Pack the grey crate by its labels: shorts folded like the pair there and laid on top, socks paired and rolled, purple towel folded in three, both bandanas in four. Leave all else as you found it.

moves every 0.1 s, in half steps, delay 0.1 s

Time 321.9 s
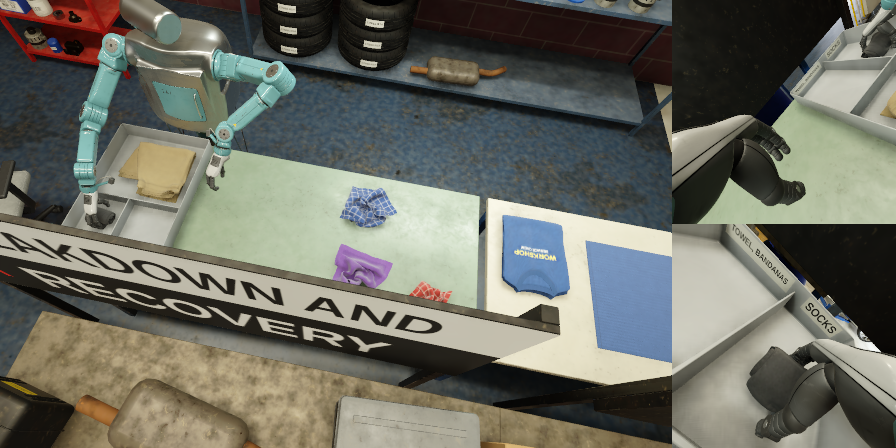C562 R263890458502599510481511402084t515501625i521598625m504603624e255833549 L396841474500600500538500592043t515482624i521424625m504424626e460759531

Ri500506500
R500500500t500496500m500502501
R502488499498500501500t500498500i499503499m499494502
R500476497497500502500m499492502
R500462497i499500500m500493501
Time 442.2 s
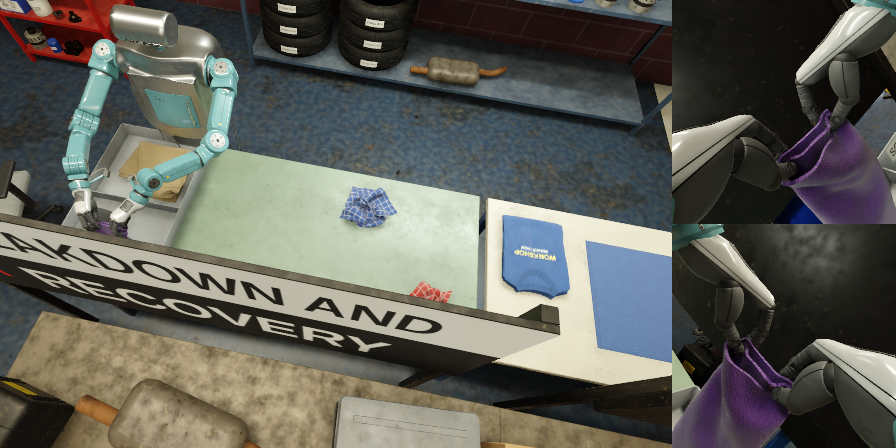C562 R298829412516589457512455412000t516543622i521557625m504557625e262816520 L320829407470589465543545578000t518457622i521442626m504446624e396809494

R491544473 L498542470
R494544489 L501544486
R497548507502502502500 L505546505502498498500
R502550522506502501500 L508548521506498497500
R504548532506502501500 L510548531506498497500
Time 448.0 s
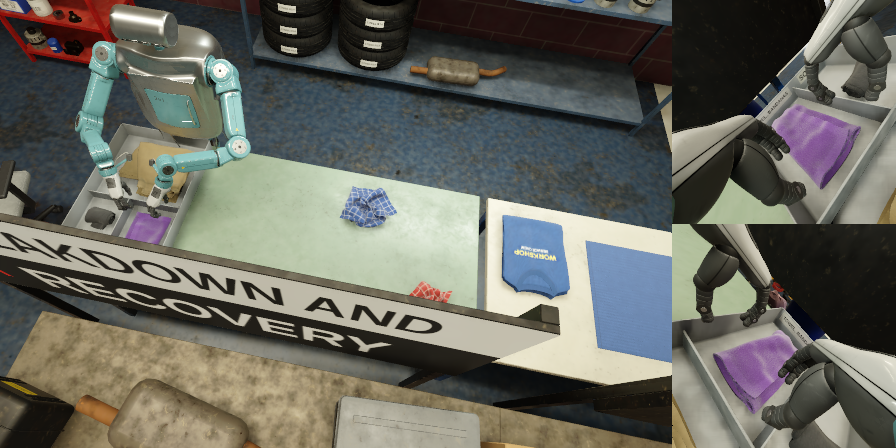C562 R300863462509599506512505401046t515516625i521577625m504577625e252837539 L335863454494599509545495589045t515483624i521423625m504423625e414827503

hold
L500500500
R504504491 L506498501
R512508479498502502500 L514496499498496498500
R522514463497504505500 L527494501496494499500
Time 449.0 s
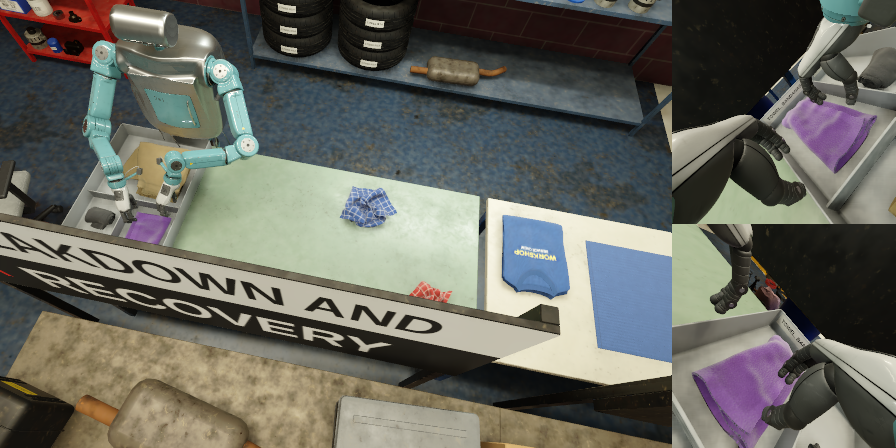C562 R307870448503600502507502400046t515516625i521577625m504577625e262835532 L346861454496600503538499593046t515483624i521423625m504423625e422827505

R517528462495506505500 L551492501497492496500
R514532465496506503500 L553492498497492496500
R513534469496506501500 L553492500500492498500
R511534470496506501500 L555494500500492498500
R511538472 L559494501499492496500
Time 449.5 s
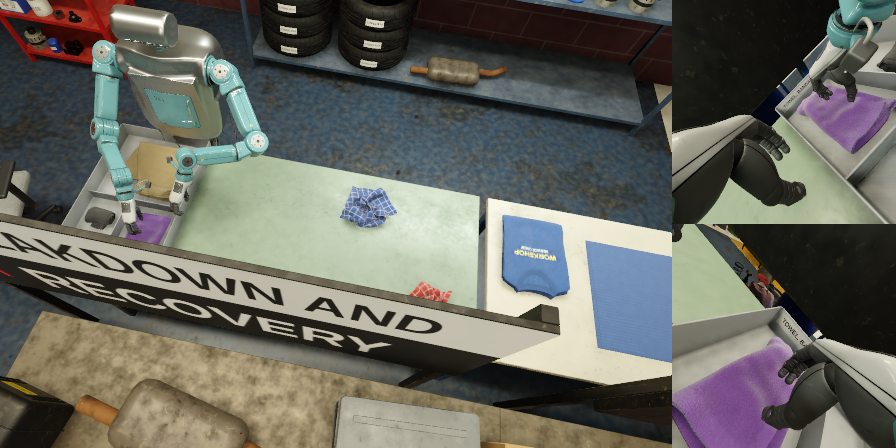C562 R311878439500600499501499400046t515516625i521577625m504577625e273833527 L360858454498600501530500595046t515483624i521423625m504423625e432826509

R510540476498504498500e530486486 L561494501499494496500
R505534481498504498500e520486488 L553496500500494498500
R502524487498504500500e513488492 L541498501500496498500
R501514494498502500500e507494497 L522498500
hold
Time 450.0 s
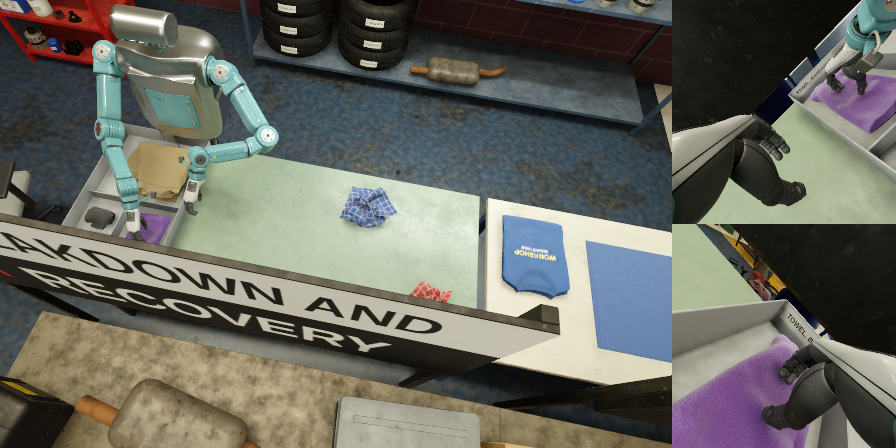C562 R313886434500600498498498400046t515516625i521577625m504577625e280829524 L373857454500600500525500597046t515483624i521423625m504423625e442823514

hold
L500500500
hold
L500500500500498500500
hold
R500508500
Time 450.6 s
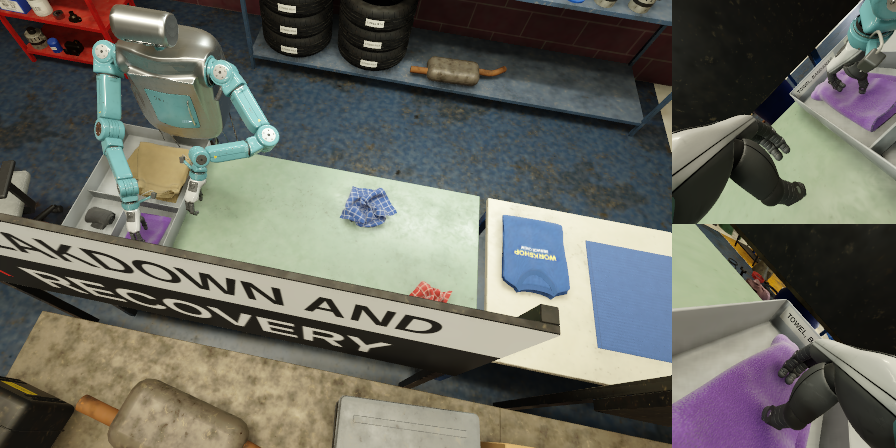C562 R313886434500600497497497400046t515516625i521577625m504577625e280829524 L373857454500600500525500597046t515483624i521423625m504423625e442823514

R500514500500502500500
R502518500
R502516500
hold
R500506500
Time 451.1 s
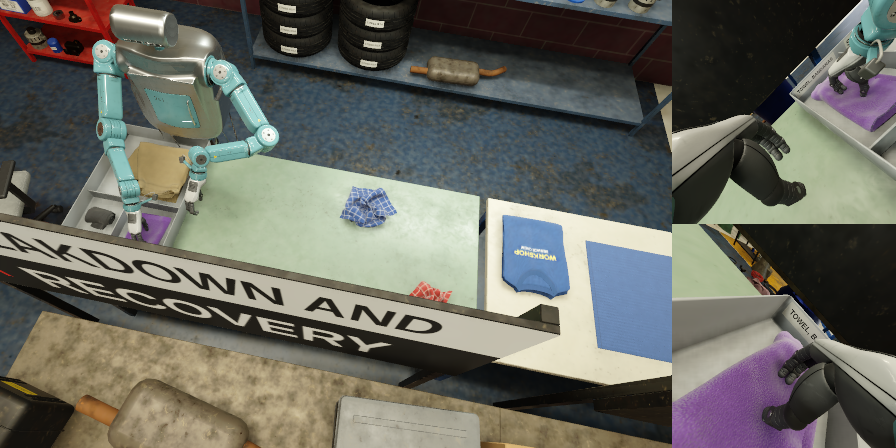C562 R313890434500600497497497400046t515516624i521577625m504577625e282829524 L373857454500600500525500597046t515483624i521423625m504423625e442823514

R500504502m500501500
R501504506
R502504512
R503504514
R503504514
R503506514m499499500
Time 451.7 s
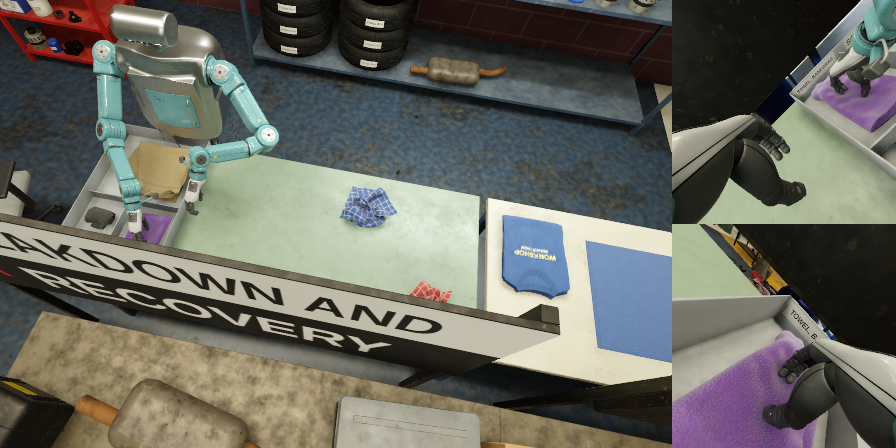C562 R313889435500600497497497400045t515518624i521578625m504578625e280831525 L373857454500600500525500597046t515483624i521423625m504423625e442823514

R503506516t501497500i500499501
R503504516i500498501
R501506514t501495500m500499500
R501506514
R500506512t500495500m501498500
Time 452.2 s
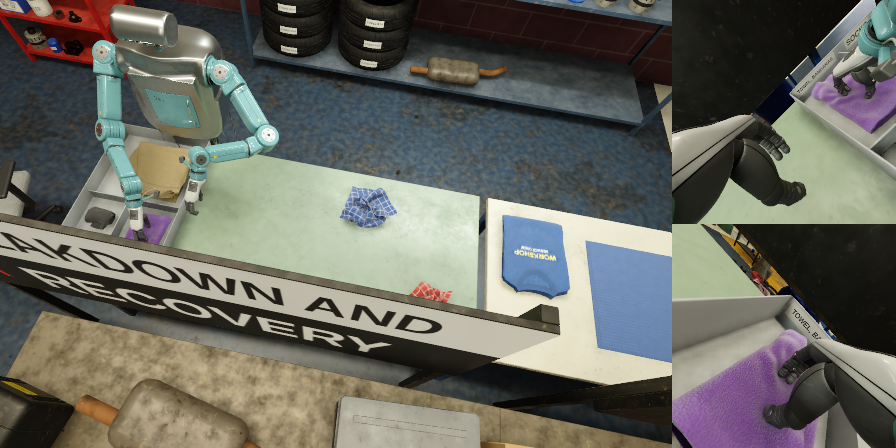C562 R313889438500600497497497400045t516518624i521578626m503578625e278833527 L373857454500600500525500597046t515483624i521423625m504423625e442823514

R502506512t500495501i499497499
hold
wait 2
Rt500495500
R498506502i501499500
R497506496502500502500t499495500i501500500
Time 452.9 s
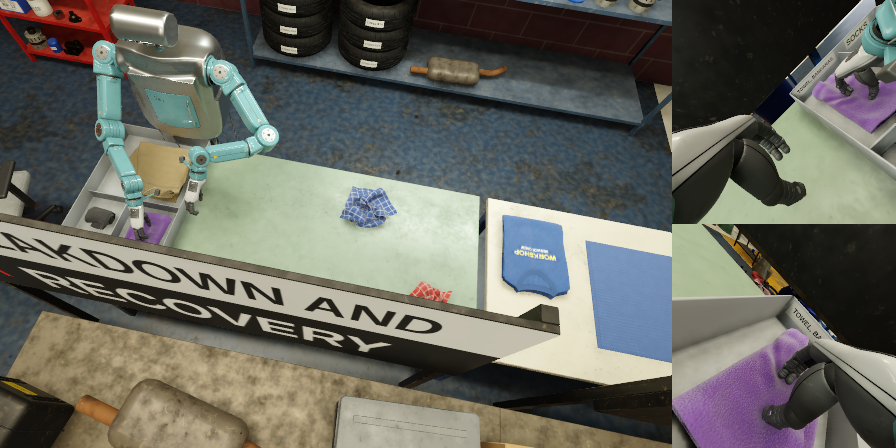C562 R314889439500600497497497400044t515517624i520576625m504577625e277834528 L373857454500600500525500597046t515483624i521423625m504423625e442823514

R496502491
R496494489
R496484489500498500500
R497472493t499500500i500502500
R498464498500498500500t500502500m500501500
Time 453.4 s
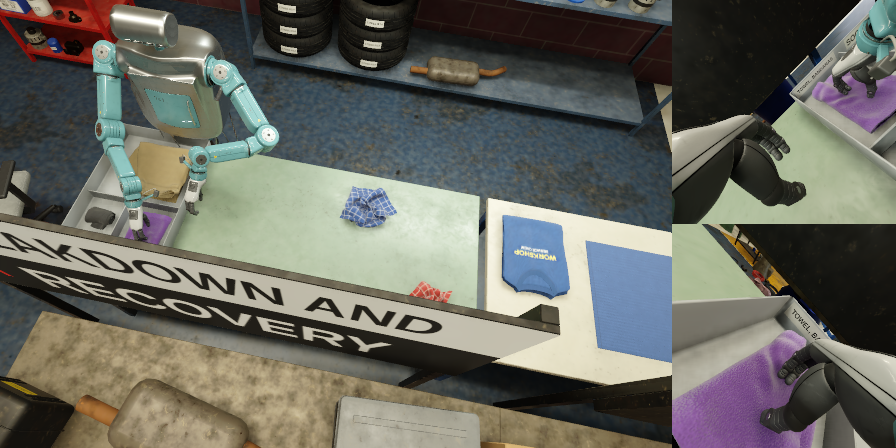C562 R313888437500600498497498400048t515512624i521576625m504576625e278832526 L373857454500600500525500597046t515483624i521423625m504423625e442823514

R498464500500496500500t500503500
R494468501500494500500t500503500
R491470504500492500500
R487472506500492500500
R485472507500492500500t500501500
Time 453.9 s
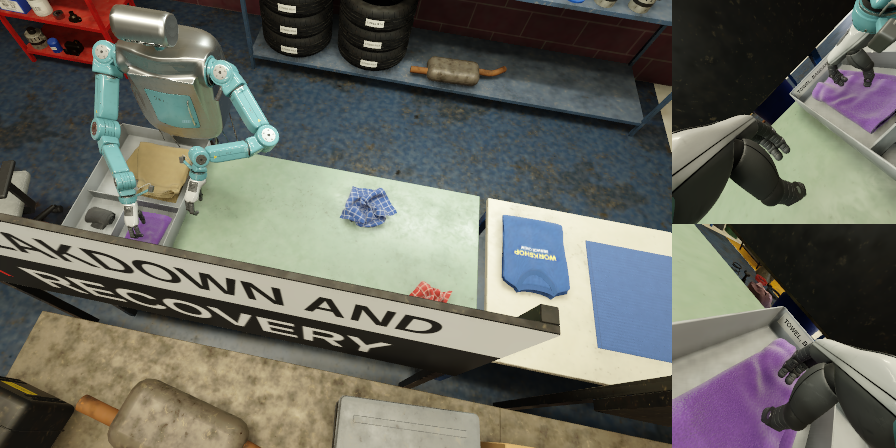C562 R312879437500600497502497400047t515515625i521577625m504577625e274831526 L373857454500600500525500597046t515483624i521423625m504423625e442823514

R481472510500494500500
R479472510500494500500
R478476512502492500500
R474476513500492500500
R474478513500494500500
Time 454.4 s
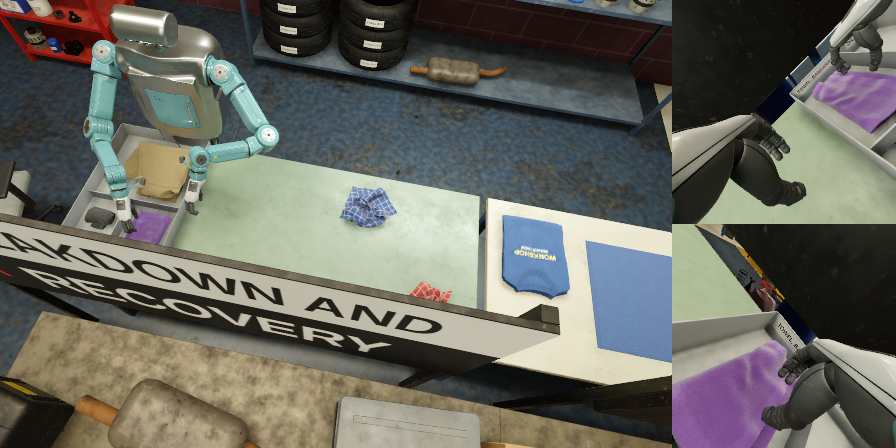C562 R307872440500600497508497400046t515516625i521577625m504577625e267831527 L373857454500600500525500597046t515483624i521423625m504423625e442823514

R478484512500496500500
R485488509500496500500
hold
R498498500
hold
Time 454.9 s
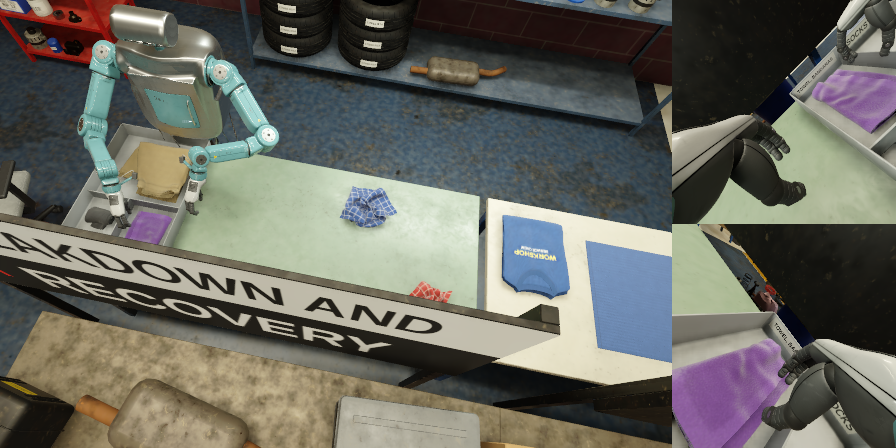C562 R302868442500600497512497401046t515516625i521577625m504577625e261831529 L373857454500600500525500597046t515483624i521423625m504423625e442823514

hold
hold
B500500494
B500500483
B500500468
B501499455
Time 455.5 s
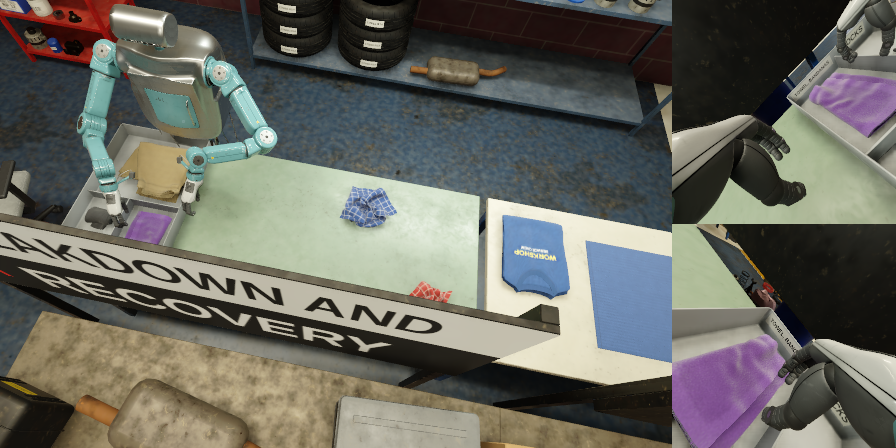C562 R297868444500600497509497400046t515516625i521577625m504577625e259831531 L369857453500600500528500596046t515483624i521423625m504423625e440823512

B501499444
B501498437
B501498431
B501498428
B500499429
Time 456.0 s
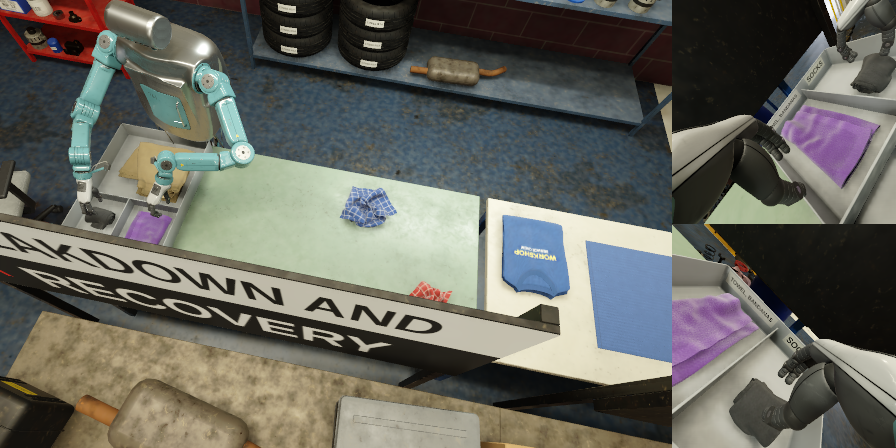C562 R263868458499600497485497401046t515516625i521577625m504577625e247831550 L335857451500600500550500587046t515483624i521423625m504423625e420823492

B500499433
B501499439
B501499448
B500499460
B500499473
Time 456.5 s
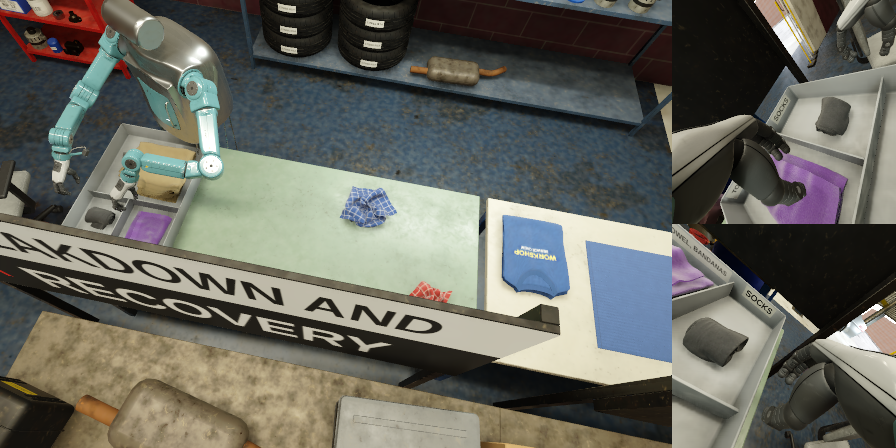C562 R234868481499600497463497407046t515516625i521577625m504577625e240831575 L302857457500600500568500573046t515483624i521423625m504423625e393823476

B500500487
hold
hold
hold
hold
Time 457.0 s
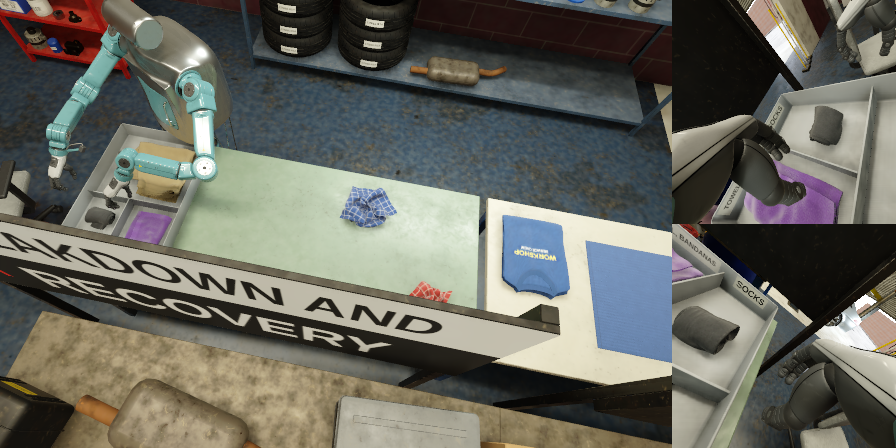C562 R230868484499600497460497409046t515516625i521577625m504577625e239831580 L297857458500600500571500570046t515483624i521423625m504423625e387823474

hold
hold
E501500
E513497
E539492
E570486
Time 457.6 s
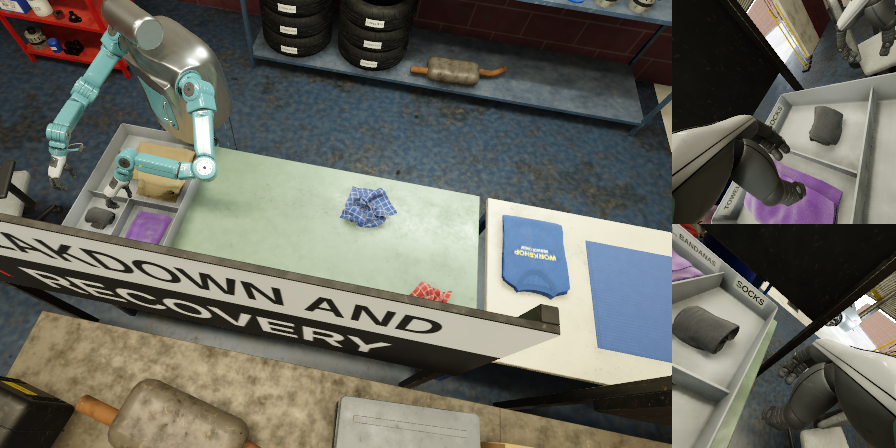C562 R230868484499600497460497409046t515516625i521577625m504577625e239831580 L297857458500600500571500570046t515483624i521423625m504423625e387823474

E592482
E593481
E573485
hold
hold
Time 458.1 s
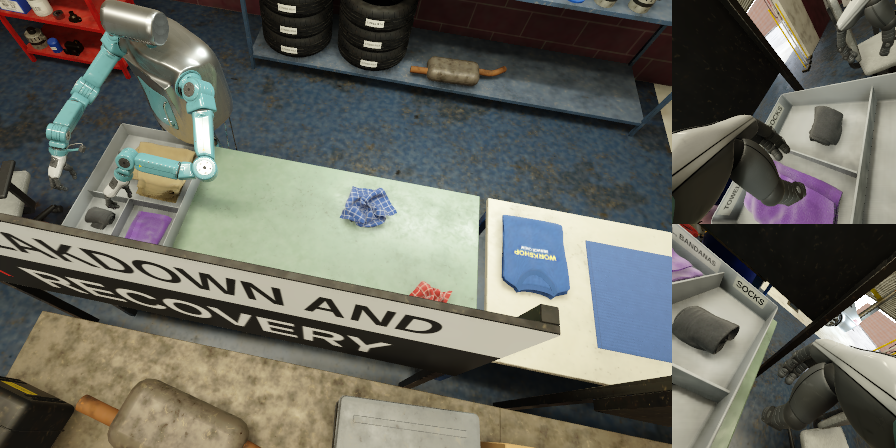C562 R230868484499600497460497409046t515516625i521577625m504577625e239831580 L297857458500600500571500570046t515483624i521423625m504423625e387823474

hold
hold
hold
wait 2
L511500483500504500500i500501500
L523500464498508502500t500499500i499500500
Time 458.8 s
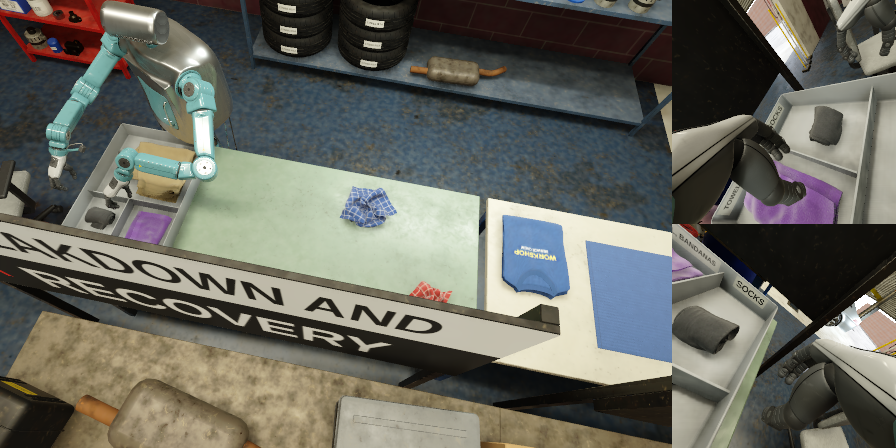C562 R230868485499600497460497409046t515516625i521577625m504577625e239831580 L297857458500600500571500570046t515483624i521423625m504423625e387823474

L534502443498512502500i500501500m500501500
L543504429498516502500
L546506424498518502500t500496500i500503500m500502500
L546508424497518503500t500499500i500502500
L545510426497518503500t500496500i500502500
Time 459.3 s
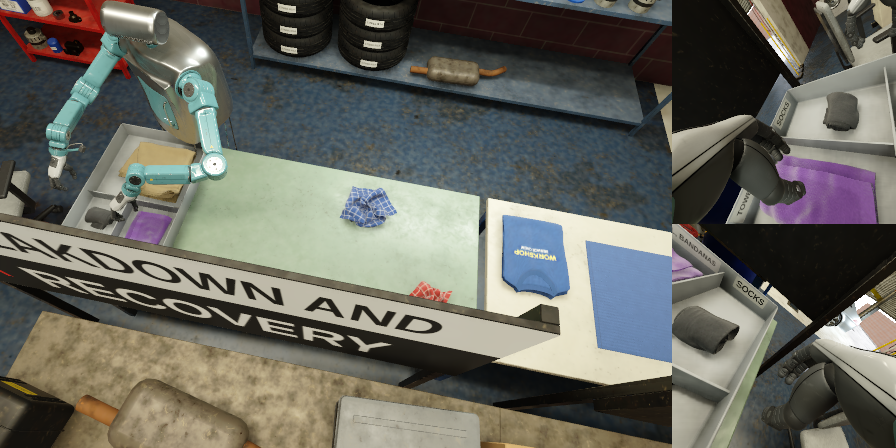C562 R230868484499600497460497409046t515516625i521577625m504577625e239831580 L307858441498600499580502560042t515481624i521425625m504424625e397818474

L543514429497518503500t500499500i499500500
L542524431497520505500t500501500i500500501
L541536435497520505500t500501500i500501500m500501500
L539550438497520505500i500501500
L536556441497518503500
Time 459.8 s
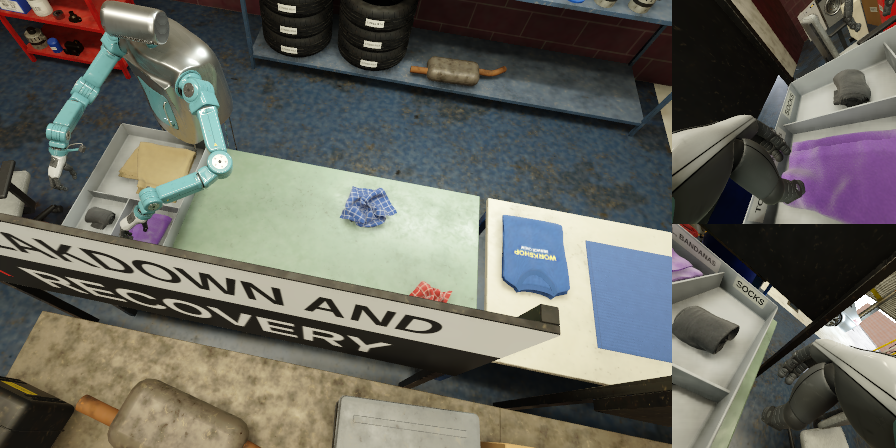C562 R230868485499600497460497409046t515516625i521577625m504577625e239831580 L318865423494600498589507545040t515481624i521426626m504425625e403816475

L528552453497514503500
L521540466498512502500
L511522483
hold
L500500500
